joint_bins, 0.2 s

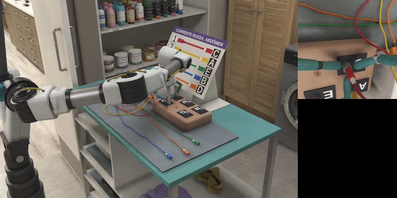R joints 111 42 -106 71 -68 72 146, 712 -170 62, 16 27 -95, 49 81 31, 28, tips 0 -20 167, 18 10 167, -18 10 167. Torso joints 251. Base. Camera -175 -1384 832, 49 75 -44, 83 -56 -4

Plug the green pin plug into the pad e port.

135 129 123 129 133 129 128 42 128 128 128 128 128 128 128 128 128 126 128 128 128
